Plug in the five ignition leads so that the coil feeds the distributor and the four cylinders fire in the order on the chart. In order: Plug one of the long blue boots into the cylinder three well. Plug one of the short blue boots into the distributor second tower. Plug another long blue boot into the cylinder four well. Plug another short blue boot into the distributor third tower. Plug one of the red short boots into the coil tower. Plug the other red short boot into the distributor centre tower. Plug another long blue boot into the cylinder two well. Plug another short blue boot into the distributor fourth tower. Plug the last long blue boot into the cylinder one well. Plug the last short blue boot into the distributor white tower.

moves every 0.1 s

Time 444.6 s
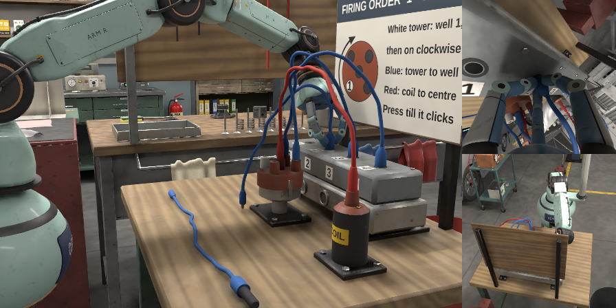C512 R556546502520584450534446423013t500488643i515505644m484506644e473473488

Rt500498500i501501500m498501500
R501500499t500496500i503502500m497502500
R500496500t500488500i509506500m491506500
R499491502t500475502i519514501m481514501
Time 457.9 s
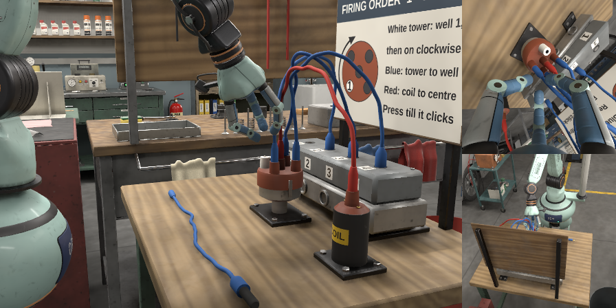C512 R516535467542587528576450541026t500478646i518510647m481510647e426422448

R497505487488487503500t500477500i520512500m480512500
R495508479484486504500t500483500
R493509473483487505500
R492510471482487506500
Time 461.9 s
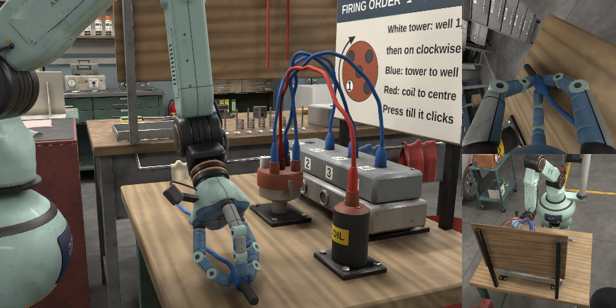C512 R503575399527567431477574563018t500484645i516508645m484507645e468448446

R500477500t500505498i488494494
R500477500t500506497i487494494m513495493
R500480500t500507497i486494493m514495493
R500488500t500508496i485494492m515494492
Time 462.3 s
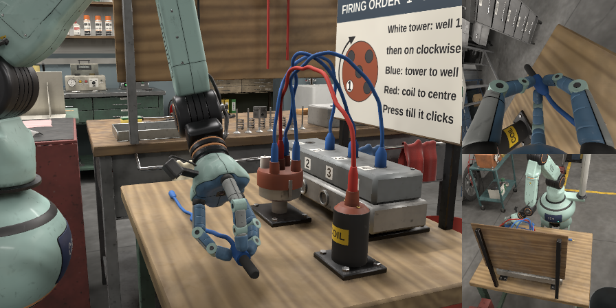C512 R503565399527567431477574563017t500484645i516507645m484507645e461441446

Ri484493491m516494491
Rt500509496m517493491
Rt500508496
R500498501t500510495i481492489m519492489
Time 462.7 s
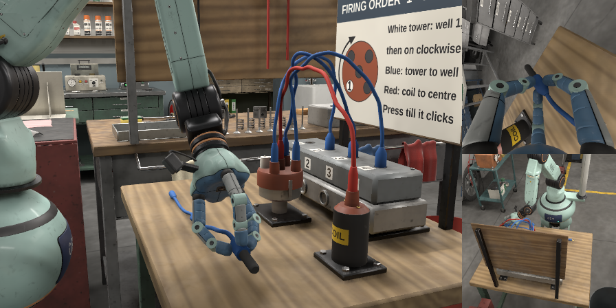C512 R503564399527567431477574563016t500485644i516507644m485506645e460440446

R497487505504500502500t500511494i480491488m520492488
R492473510509500503500m521492487
R487457515514501505500t500512494i478490487m522491487
R485448518517502506500i477490486m523491486
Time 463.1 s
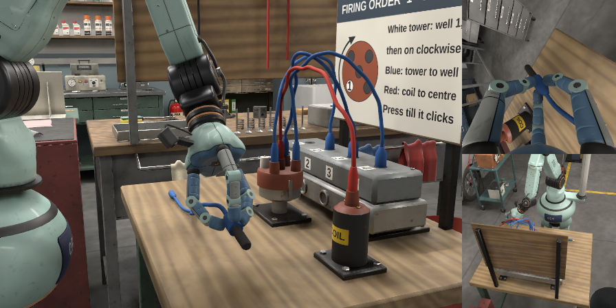C512 R500554403523576439474565571016t500485644i516507644m485507644e445430446

R485444519518501506500t500513493i476490485m524490485
R486445520518501506500
R486446520519501506500
R485445520520501507500
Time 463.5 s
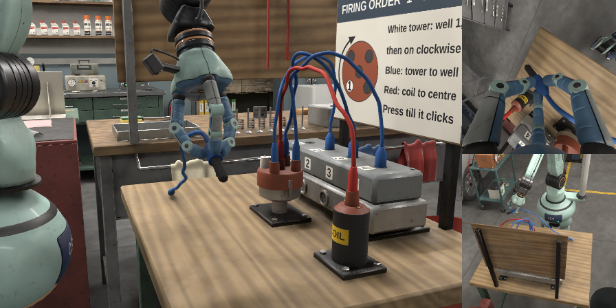C512 R493530413516591462471541586015t500486644i515507644m485507644e416420447

R485445521519501508500
R485445522519502508500t500512494m524491485
R484447524519503507500
R482449526519505506500
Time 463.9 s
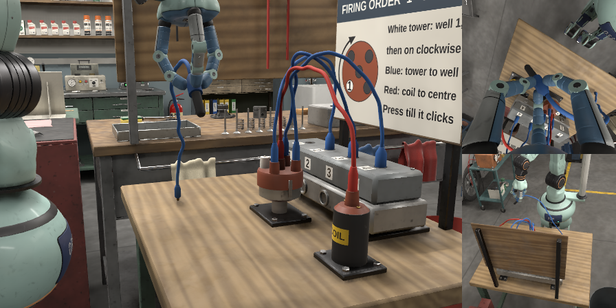C512 R485507423506599488471513595015t500486644i515507644m485507644e401418449

R480456531517509505500
R485471526512509504500
R494490512
hold
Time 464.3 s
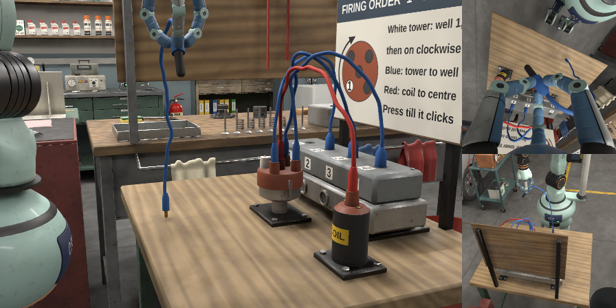C512 R479494434502600504480496598015t500486644i515507644m485507644e395418451

Ri475490484m525491485
hold
hold
hold
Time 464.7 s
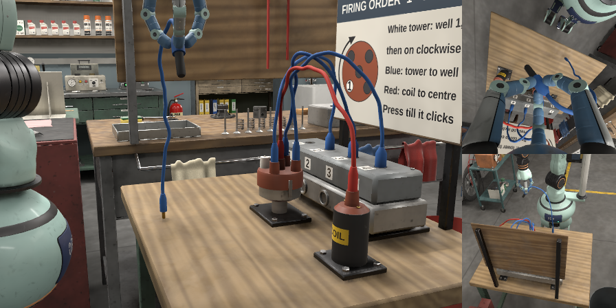C512 R480494433501600504480496598015t500486644i515507644m485507644e396418451

hold
hold
hold
hold
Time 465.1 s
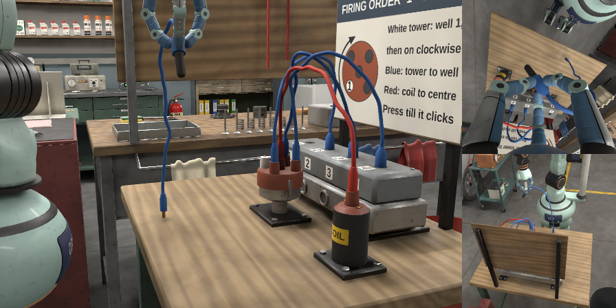C512 R480494433501600504480496598015t500486644i515507644m485507644e396418451

Ri474491484
hold
hold
Rt500511495m526492484
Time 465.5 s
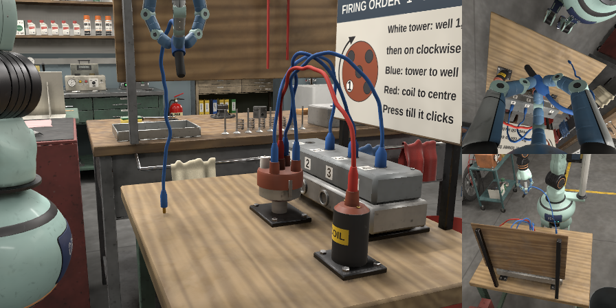C512 R480494433501600504480496598015t500486644i515507644m485507644e396418451

hold
hold
hold
hold
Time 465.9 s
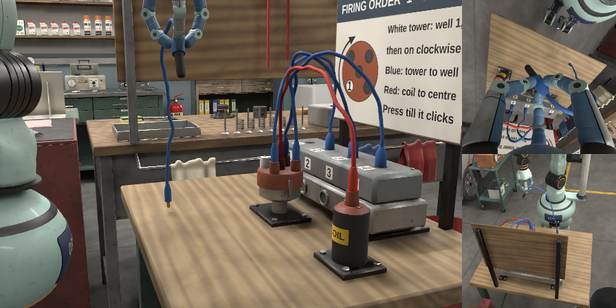C512 R480494433501600504480496598015t500486644i515507644m485507644e396418451

hold
hold
hold
Ri473491483
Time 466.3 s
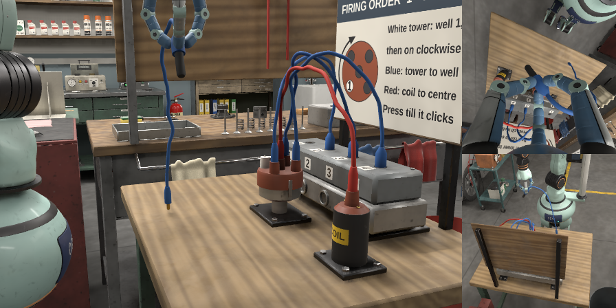C512 R480494433501600504480496598015t500486644i515507644m485507644e396418451

hold
hold
hold
hold
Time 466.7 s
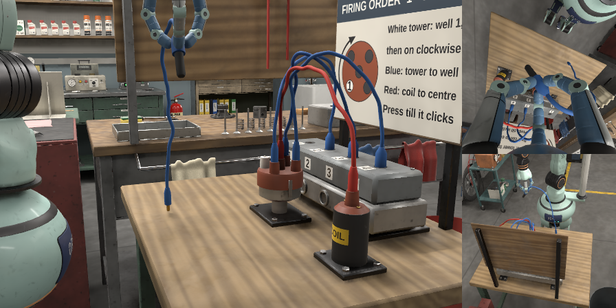C512 R480494433501600504480496598015t500486644i515507644m485507644e396418451

hold
hold
hold
Rt500510495i474492483
hold
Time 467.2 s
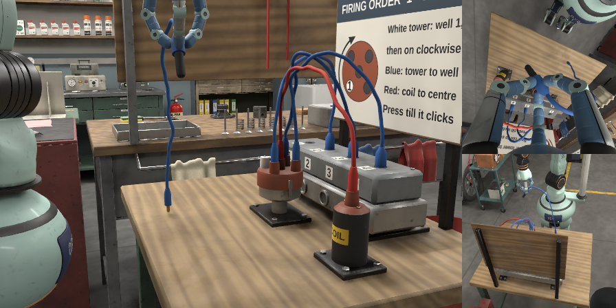C512 R480494433501600504480496598015t500486644i515508644m485507644e396418451

hold
Rt500509495i473492483m527492483
hold
R500499504501502500500t500509496m526492484
R503496517501507503500i474492484
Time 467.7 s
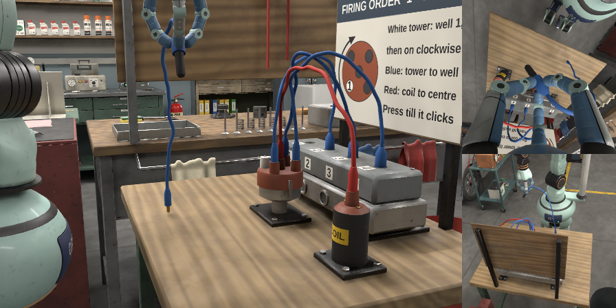C512 R480494435501600505482495598015t500486644i515508644m485507644e396418451

R507494533501512506500
R511492548501518509500i473492483m527492483
R511490558501522510500
R507490562500524509500
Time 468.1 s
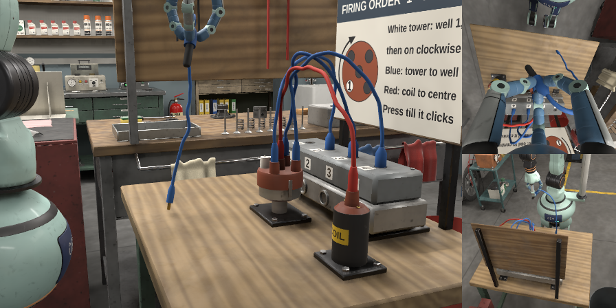C512 R484490456490599506511495599015t500486644i515508644m485507644e403418447

R501491563499526507500m526492484
R494492563498528504500
R488493563498529501500t500508496
R483494563497529499500
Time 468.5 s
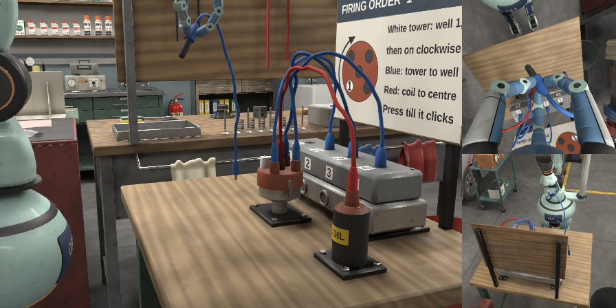C512 R480487483488599506550501586015t500486644i515508644m485507644e408419447

R479496561497529498500m527493484
R477497555497529496500
R476497551497530495500
R477498546497530496500m527493483
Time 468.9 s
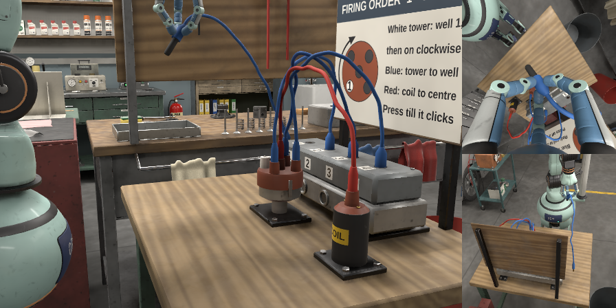C512 R471485506496600502582502557015t500486644i515508644m485508644e409419447

R479499542498530496500
R480500537498529496500
R480500532497529495500
R481501529497529495500
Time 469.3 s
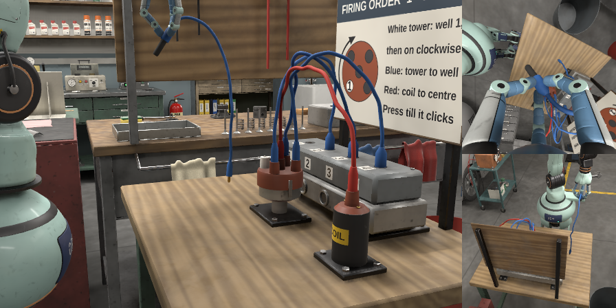C512 R462485521503600497599498516015t500486644i515508644m485508644e413419451

R481502527498529495500
R482503523498528495500
R483502522498529494500
R484503520499529494500t500507497
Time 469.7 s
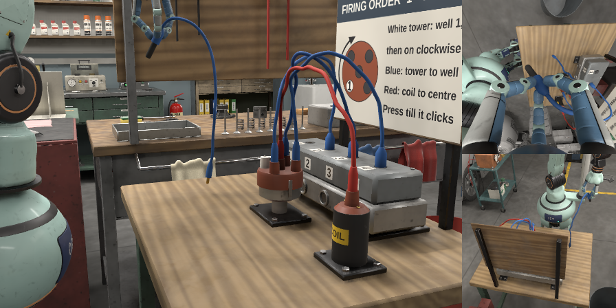C512 R456486530508599491597490479015t500486644i515508644m485508644e415420457

R485505519499529494500
R487506517498529494500
R489509516498529494500
R491512514498528494500
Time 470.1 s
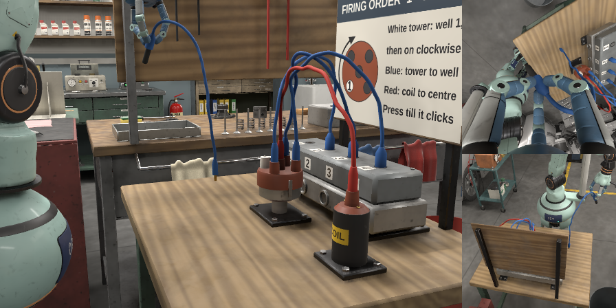C512 R450490539512598483574480436016t500486645i515508644m485508644e416422466

R494516512498529494500
R500521508498529494500
R506528504497528495500
R516538501495525495500
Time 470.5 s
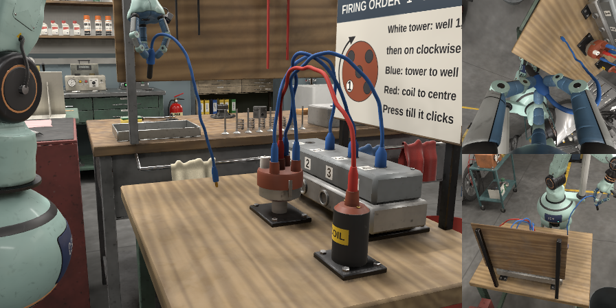C512 R450498541511596475544473414016t500486645i515508644m485508644e418426475

R524545500493521494500
R530546500492512495500
R531542500492504496500t500507497
R527535499494501497500i473492482
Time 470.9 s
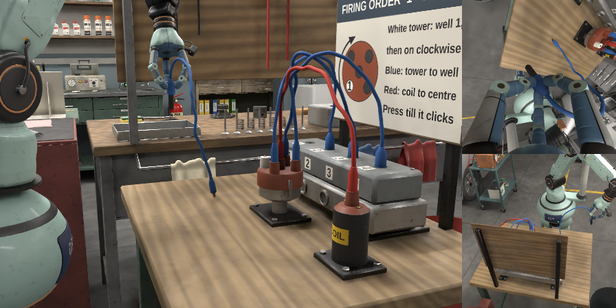C512 R463519541512591461523459412016t500486645i515508644m485508644e426434488

R519523499496500498500m528493483
R509511499
R502503500m527493483
hold
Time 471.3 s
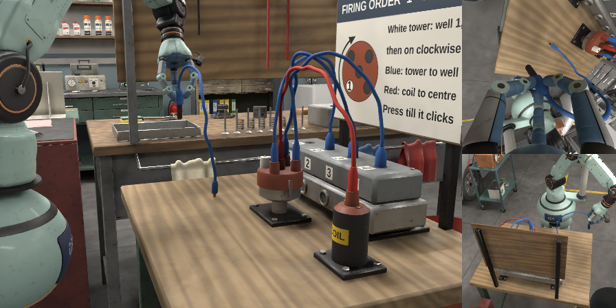C512 R467524541513590458522456413016t500486645i515508644m485508644e429437492

Rt500506497
hold
hold
R514500500502499501500
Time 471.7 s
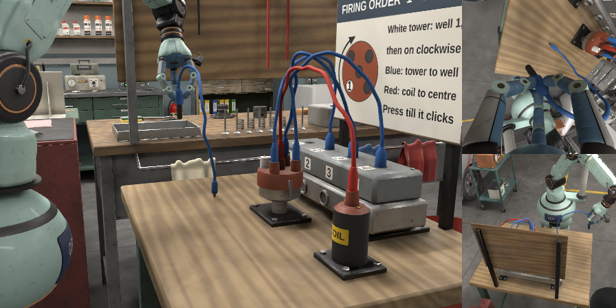C512 R467524541513590459523457413016t500486645i515508644m485508644e429437492

R530500500504498502500
R546501499506498502500
R556501499507497502500
R560501499508496503500
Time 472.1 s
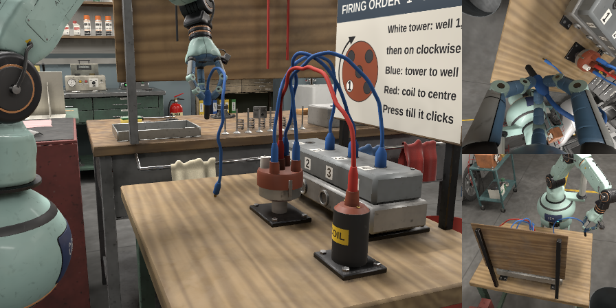C512 R488524541510594468528466410016t500486645i515508644m485508644e436440491

R559502498507496502500m528494483
R561502495505496501500
R560502492502496500500
R558502488498496498500
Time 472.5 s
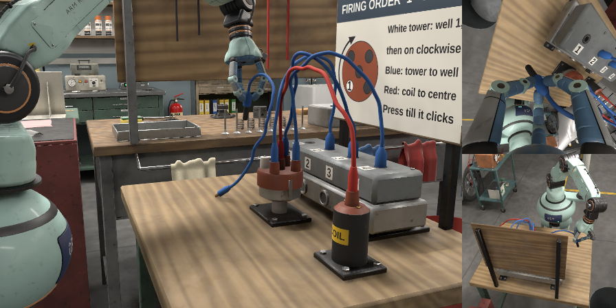C512 R514525538510596473533472410016t500486645i515508644m485508644e449448492

R558502484494496496500
R555503480489496494500
R552504477486497493500
R549506476486497493500t500505498
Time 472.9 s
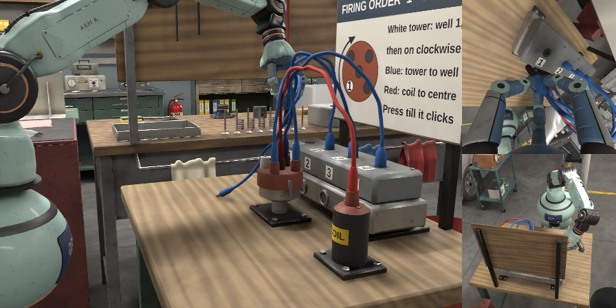C512 R535526530517591462535458416016t500486645i515508644m485508644e461464496

R544509478486497494500
R528513485490498496500
R512517494495499498500
R503514499
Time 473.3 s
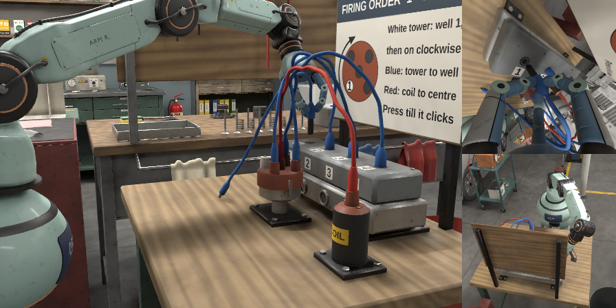C512 R548532523522584450535446424016t500486645i515508644m485508644e468478498

R500511500
R499506500i473493483
hold
hold
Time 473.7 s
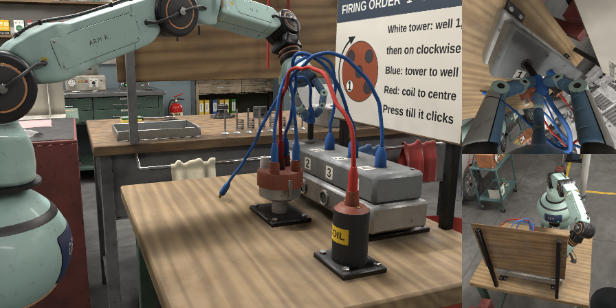C512 R548534523523584450535445424016t500486645i515508644m485508644e468478498

hold
R501503501500500501500t500509496i467489476m533490476
R501506501500500502500t500513494i464487471m536488472
R501507500t500513493i464486470m537488471
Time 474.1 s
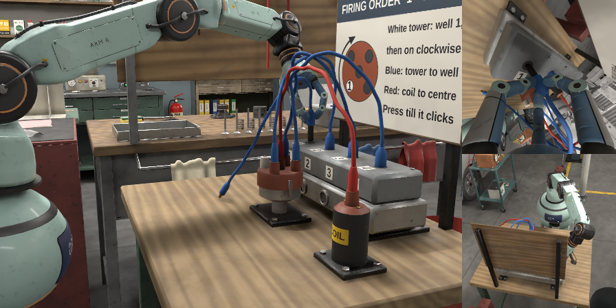C512 R548536523521584450536446424015t500487645i515507644m485507644e469480499

R500504500m537488470
R500504500i466488473m536488472
R500505500i466488474m535489473
R500507500
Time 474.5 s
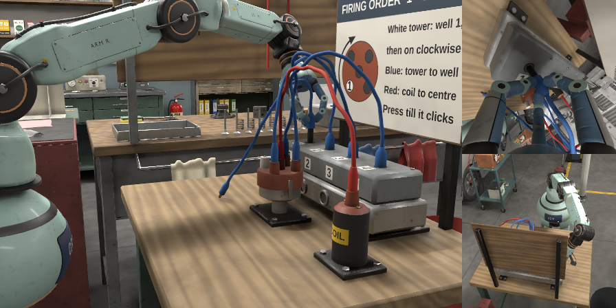C512 R548538523521584450536446424015t500487644i515507644m485508644e469481499

R500510500i465488473m536488472
R500513500
R500514499
R500516500t500511494m535489473
